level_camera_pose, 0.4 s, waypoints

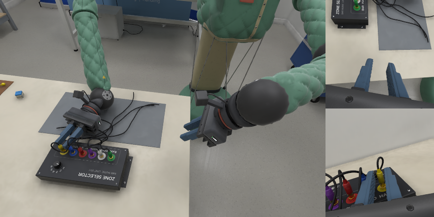R -276 492 273, -35 -1 -94, -94 0 35, 18. L 90 408 272, -54 82 20, 35 0 94, 26. Camera 556, 4 75 65, 100 -5 0
R431623318465499406406500535018 L523602318446582520535500594026

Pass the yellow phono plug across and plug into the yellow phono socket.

R433610333465499406406501535018 L523602319447582520535500594026
